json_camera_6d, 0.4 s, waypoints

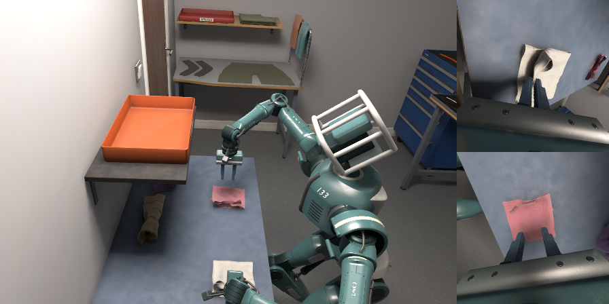R -2 108 1456, -6 88 48, -100 -5 -4, 35. L 11 457 1115, -6 33 94, 7 -94 33, 6. Base. Camera 1028, 6 -83 -56
{"right": {"position": [-0.002, 0.108, 1.456], "rotation": [0.011, 0.482, -0.876, -0.998, -0.047, -0.039], "gripper": 0.035}, "left": {"position": [0.011, 0.457, 1.115], "rotation": [-0.996, -0.085, -0.035, 0.069, -0.942, 0.329], "gripper": 0.006}, "base": [0.000, 0.000, 0.000]}

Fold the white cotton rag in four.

{"right": {"position": [-0.002, 0.108, 1.456], "rotation": [0.011, 0.482, -0.876, -0.998, -0.047, -0.039], "gripper": 0.035}, "left": {"position": [0.011, 0.457, 1.115], "rotation": [-0.996, -0.086, -0.035, 0.070, -0.941, 0.331], "gripper": 0.023}, "base": [0.000, 0.000, 0.000]}
